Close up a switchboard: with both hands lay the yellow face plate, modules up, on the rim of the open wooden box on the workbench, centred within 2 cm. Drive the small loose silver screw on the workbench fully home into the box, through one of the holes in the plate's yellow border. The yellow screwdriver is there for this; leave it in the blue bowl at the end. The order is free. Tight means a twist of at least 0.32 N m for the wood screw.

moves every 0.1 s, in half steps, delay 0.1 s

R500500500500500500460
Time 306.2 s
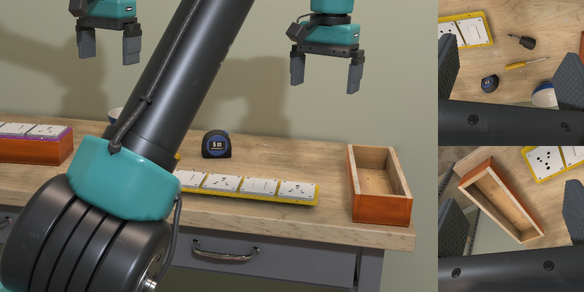C518 R548557524500600500414500551094 L449551541500600500414500552094

R507512509500496500460
R518534522500492500460
R529554535500486500460
R541568546500482500500
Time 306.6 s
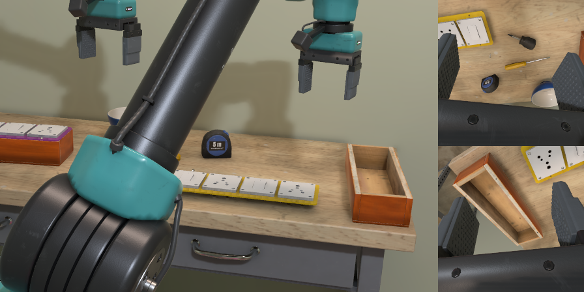C518 R550562527500600500412500548069 L449551541500600500414500551094

R545578552500480500500
R545578552500480500500
R545576552500480500500
R545578552500480498500
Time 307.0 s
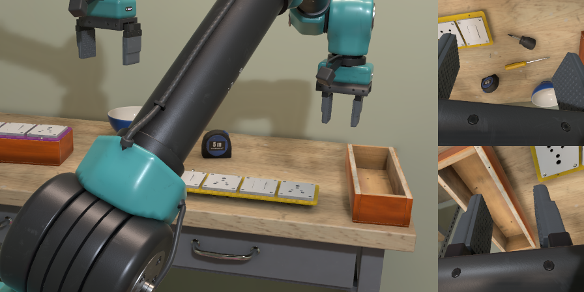C518 R560579538499600500406499534043 L449551541500600500414500552094

R545578552502480498500
R543574550502480500500
R536562543500484500500
R527548534500488498500
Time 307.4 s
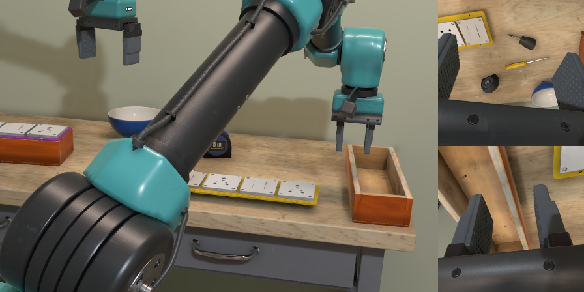C518 R570595549499600500402499519043 L449551541500600500414500551094

R516526519
R507510507
hold
R500500500
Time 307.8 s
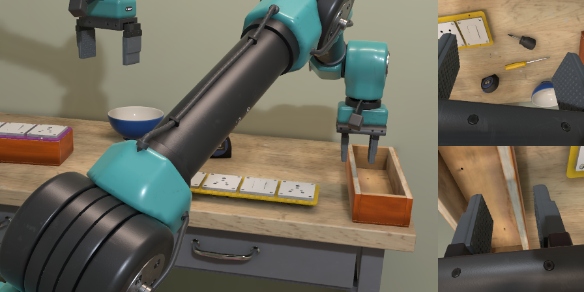C518 R573600553500600500401500516043 L449551541500600500414500552094

R500500500
R500512500
R500532500
R500546500
R498552500
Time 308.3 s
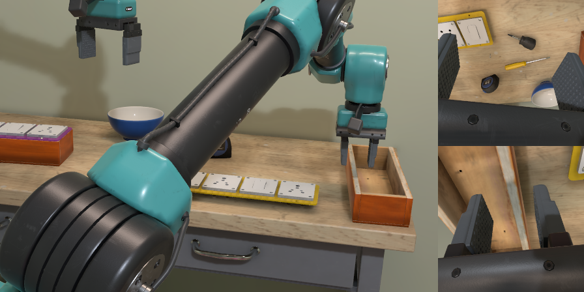C518 R573603553500600500401500516043 L449551541500600500414500551094

R498548500
R500538500
R500526500
hold
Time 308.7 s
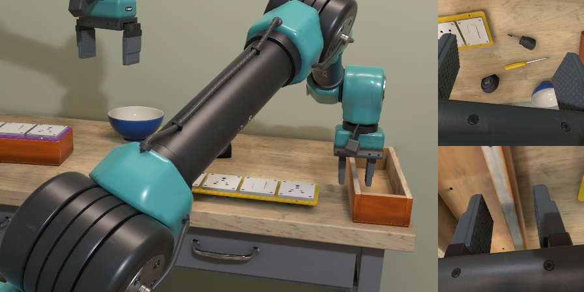C518 R573613553500600500401500516043 L449551541500600500414500551094

hold
R502500500500500500460
R500500500500500500460
R500500500500500500460
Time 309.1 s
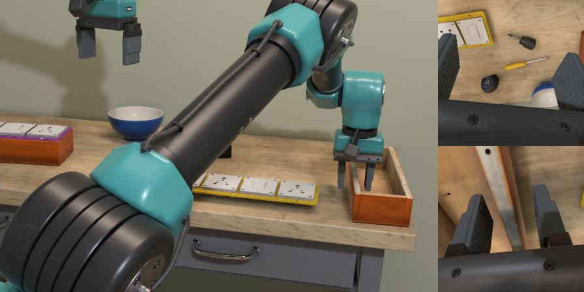C518 R573615553500600500401500516042 L449551541500600500414500551094

R500498500500500500467
hold
hold
hold
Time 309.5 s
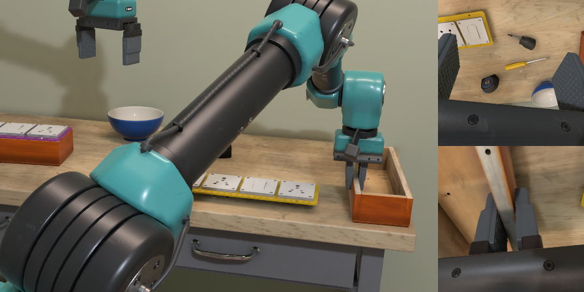C518 R573615553500600500401500516012 L449551541500600500414500551094

hold
hold
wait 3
R497500506500490500500
R493500511500482500500
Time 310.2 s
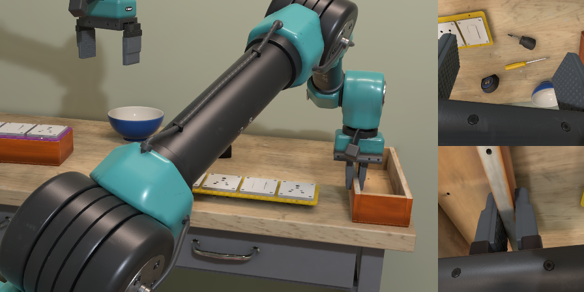C518 R573615553500600500401500515012 L449551541500600500414500551094

R489500515500476500500
R488500517502474500500
R488500517502474500500
R489500515502474500500
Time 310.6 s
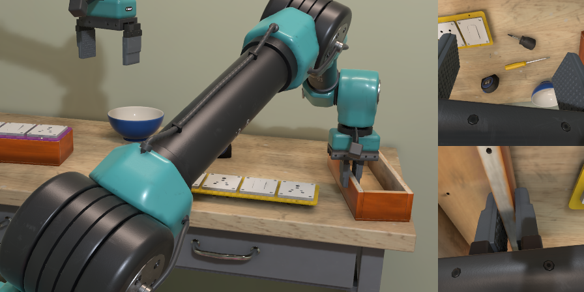C518 R570615556500600499400500498012 L449551541500600500414500551094

R489500515502472500500
R491500515500472500500
R491500513500474500500
R491500511502474500500
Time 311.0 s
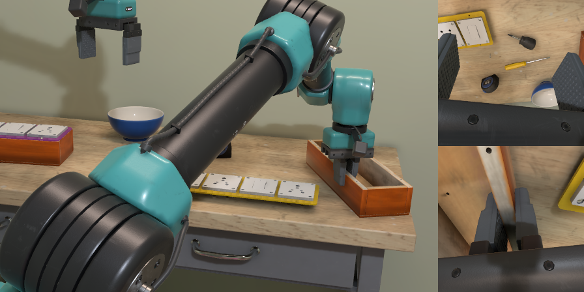C518 R569615559500600499402500478012 L449551541500600500414500551094

R491500511502474500500
R491500513502474500500
R491500511500474500500
R493498509500474500500
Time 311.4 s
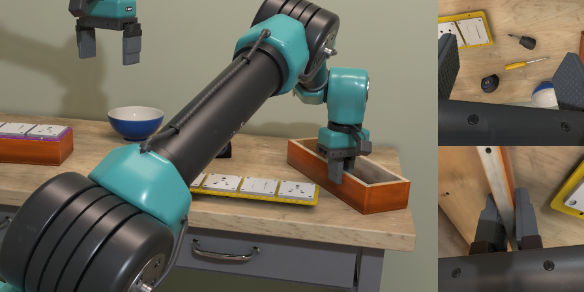C518 R567615562500600500408500460012 L449551541500600500414500551094

R493498509500472500500
R491498509502472500500
R491500509502476500500
R491498507500476500500
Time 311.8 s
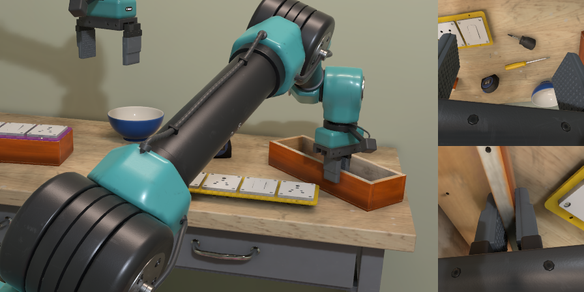C518 R565615563500600499418500442012 L449551541500600500414500551094

R491498507502474500500
R492498505502474502500
R492498505502476502500
R492500505502476500500
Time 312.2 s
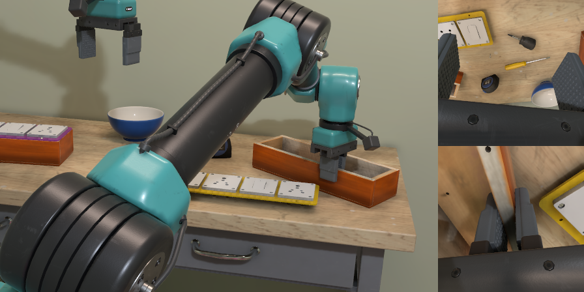C518 R563615565500600499431500428012 L449551541500600500414500551094

R490500503502476502500
R490498503502474502500
R488498503500474502500
R490498503500474500500
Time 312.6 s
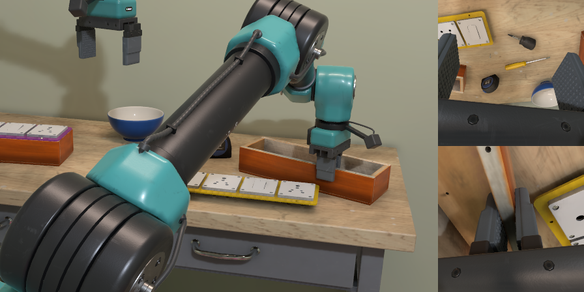C518 R561615565500600499446500416012 L449551541500600500414500551094

R490498501502476500500
R488500501502476502500
R490498501500478502500
R492498501500484502500
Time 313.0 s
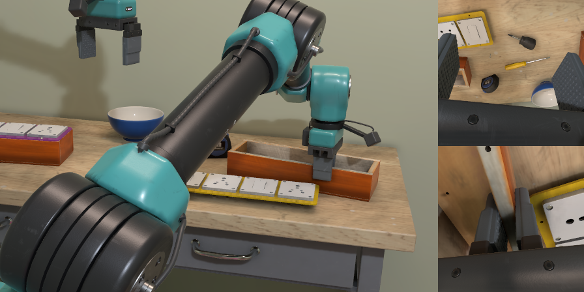C518 R559615566501600500463500407012 L449551541500600500414500551094

R496500500502490502500
R498500500
hold
hold
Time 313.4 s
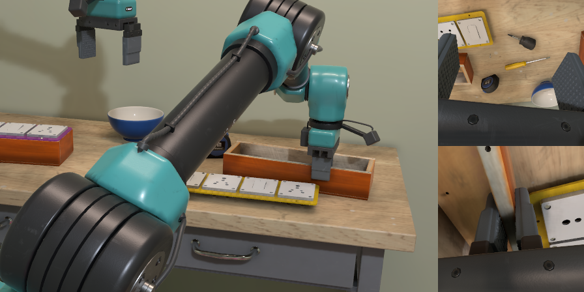C518 R558615566501600500468500405012 L449551541500600500414500551094

R500498500500500500521 L517510514500510500500
R500494500 L539522530500522500500
R500476500 L556534543500532500500
R498454496500500502540 L565538550500540500500
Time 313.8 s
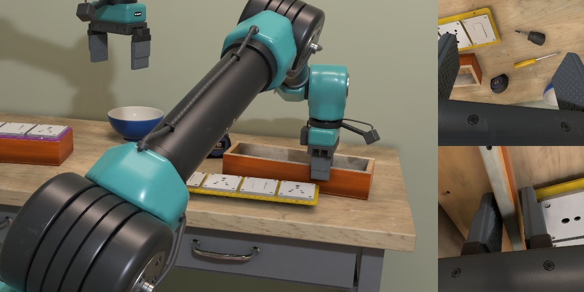C518 R558614566501600500469500405027 L454554546500600500421500561094

R485442485500498500540 L570542556500542500500
R467440469500496500540 L570542558502542500500
R449454455500492500540 L570542558502542500500
R438472444500490500536 L572544557500542500500
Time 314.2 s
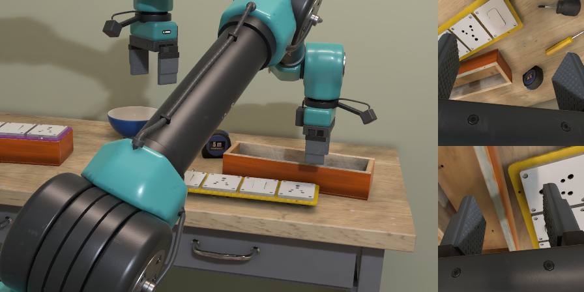C518 R553602561500600500471500404063 L470563558500600500444500583094

R434488440500490500500 L572544557500542500500
R436496444500490500500 L572542555502542500500
R452502456498492502500 L572542555502542498500
R465502469498494502500 L572542557500542498500
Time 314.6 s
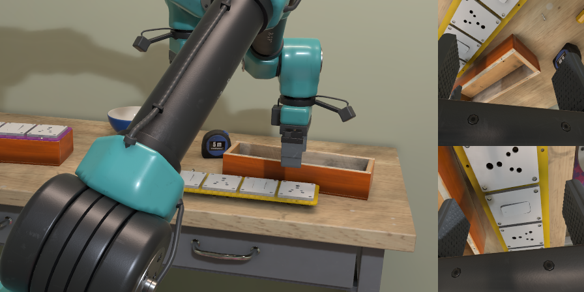C518 R539599549501600500478501402094 L486573570499600500473500596094

R484502483 L570542558500542500500
L572542557502544500500
L574544557502544500500
L570542556502540498500
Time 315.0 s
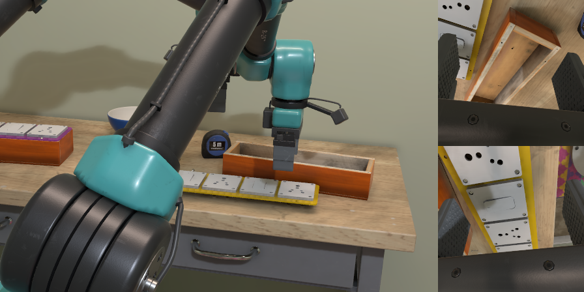C518 R536600546500600500480500402094 L502582582499600500506500600094

L563548550500536498500
R498500500 L550552541500530500500
L531552525502518500500
R500500500 L511544509
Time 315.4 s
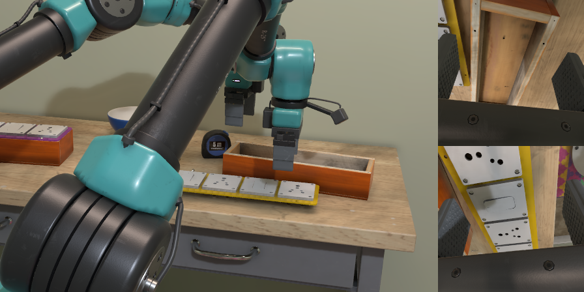C518 R535600546500600500480500402094 L514593592500600500531501595094

L500522502
L500508500500500500500
hold
hold
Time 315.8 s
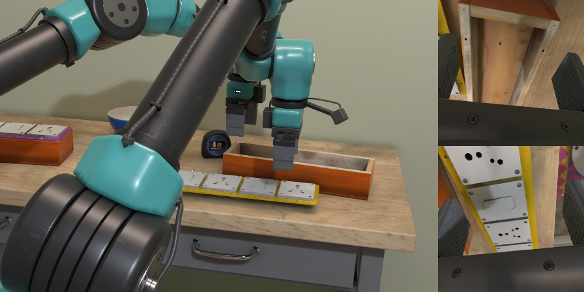C518 R535600546500600500480500402094 L515597593500600500532500595094

L480498482500498500500
L456498462502494502500
L437500448502492502500
L426508439502492502500
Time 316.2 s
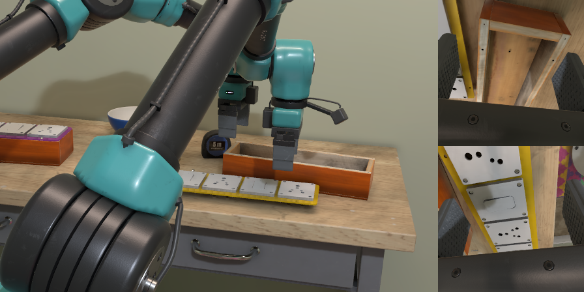C518 R535600546500600500480500402094 L509597587499600501529499596094

L420514435502492500500
R498502502 L421522433498492500500
R496516516 L425530435496494500500
R493530531 L432534440498496498500
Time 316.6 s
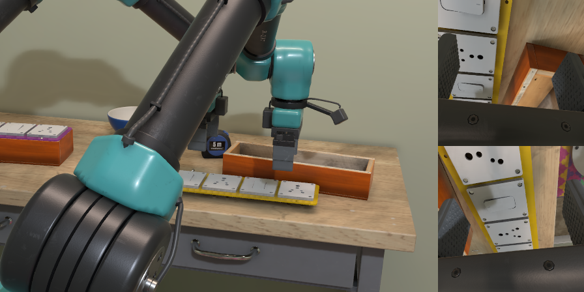C518 R535600546500600500480500402094 L491601573499600502523499597094

R493534533 L447530455498496498500
R495526529 L463522469
R498516516 L482512484498498500500
L493502495
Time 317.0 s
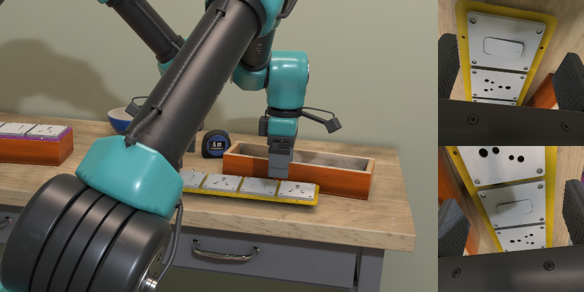C518 R534607553500600499480499402094 L481607565500600501521499598094

hold
hold
hold
hold
R500520500500502500497 L502520498500500500497
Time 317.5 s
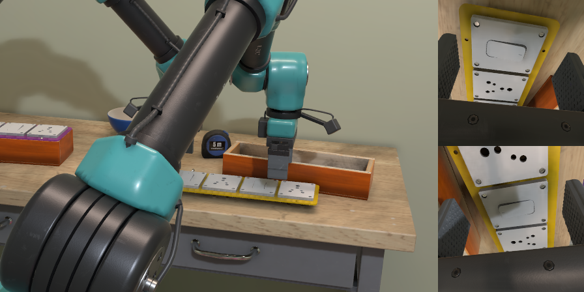C518 R534607553500600500480500402094 L481607564500600500521500598094

R500540500 L504540496
R500548500500500500500 L502546498500498500500
R500542500 L502540498
R500532500 L500532500
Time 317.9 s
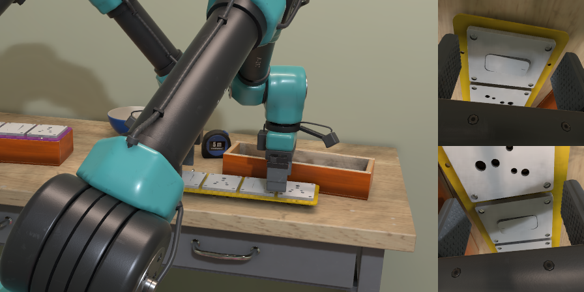C518 R534615553500600500479500402091 L481614564500600500520500598091

R500522500 L500522500
R498512500 L498510500
hold
hold
R500502498500500500460 L500502500500500500460
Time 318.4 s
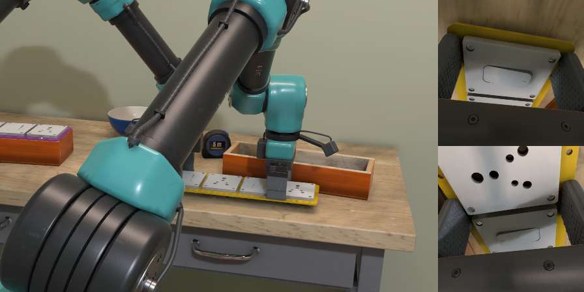C518 R534618553500600500479500402091 L481618564500600500520500598091

R500500498500500500460 L500498500500500500460
R498498500500500500460 L500498500500500500460
R498498500500500500490 L500498500500500500490
R500498500500500500490 L500498500500500498490
R500498500500500500490 L500498500500500498490
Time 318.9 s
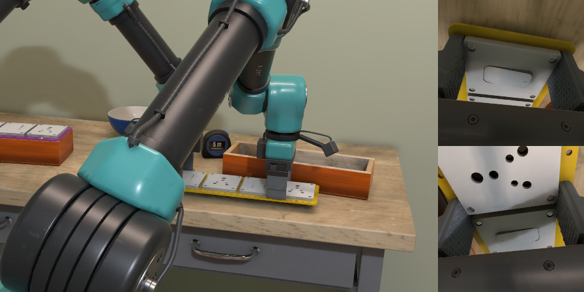C518 R534618553500600500479500402082 L481618564500600500520500598081

hold
L500498500500500500500
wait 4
R500472500 L500472500
R500444500 L500444500
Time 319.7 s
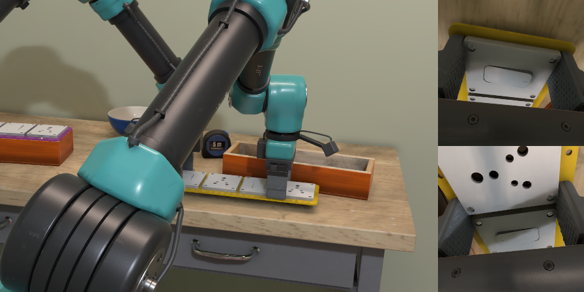C518 R534618553500600500479500402082 L481617564500600500520500598081

R500422500 L500424500
R504422504 L504422504
R522436516500502500500 L524438520500502500500
R543464528500504500500 L546464538500504500500
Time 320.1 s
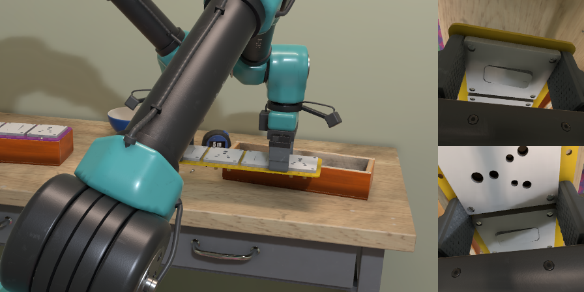C518 R535601554500600500479500402082 L482601565500600500520500598081

R556484539500506500500 L559486549500506500500
R562494542500506500500 L565494554500506500500
R562500544500506500500 L568500556500506500500
R562500544500506500500 L568502556500506498500
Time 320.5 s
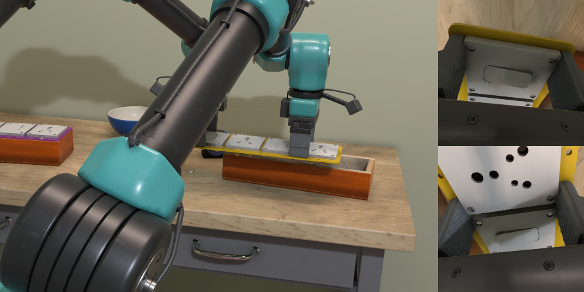C518 R547598562500600500475500403082 L495597575499600500525500597081

R556500541500506498500 L561502550500504498500
R552500535500506500500 L555500545500504498500
R543500530500504500500 L548500538500504500500
R537502527500504500500 L541502532
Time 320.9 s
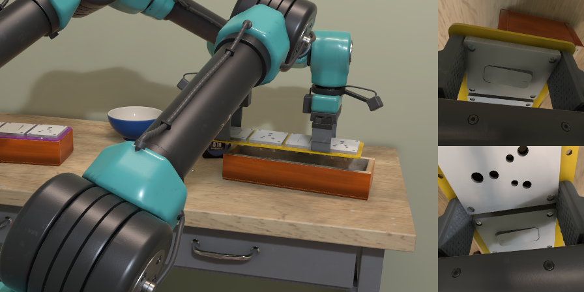C518 R559598570500600500470500404082 L508597586500600500529500596081

R533506525 L535506529502502500500
R528512521500502500500 L531512525
R515522513 L520524516
R504530504500502498500 L507530507500500500500
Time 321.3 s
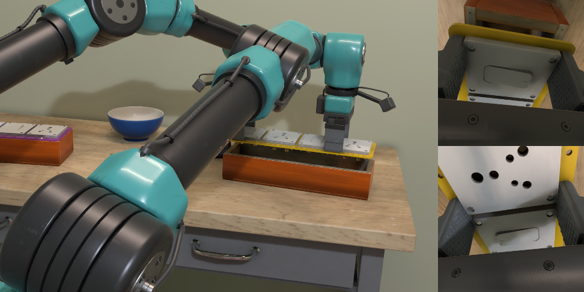C518 R566600575500600500469500405082 L515599592500600500531500595081

R498522500 L500520502
hold
L500500500
hold
R500500500 L500500500500498500500
R500506500 L500506500
